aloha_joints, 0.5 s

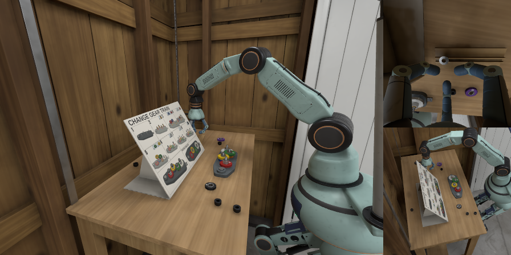R joints 22 32 75 5 62 88, 526 -216 70, 0 0 -100, -37 -93 0, 30, tips 0 -24 133, 20 12 132, -20 11 132. Torso joints 155. Base. Camera 215 718 404, 33 -90 -29, -94 -34 -2
[0.387, 0.561, 1.316, 0.085, 1.084, 1.534, 0.21, 0.000, -0.024, 0.133, 0.020, 0.012, 0.132, -0.020, 0.011, 0.132, 0.155, 0.000, 0.000, 0.000]

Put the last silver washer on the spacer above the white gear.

[0.377, 0.593, 1.363, 0.088, 1.006, 1.538, 0.21, 0.000, -0.023, 0.133, 0.020, 0.011, 0.133, -0.020, 0.011, 0.132, 0.155, 0.000, 0.000, 0.000]
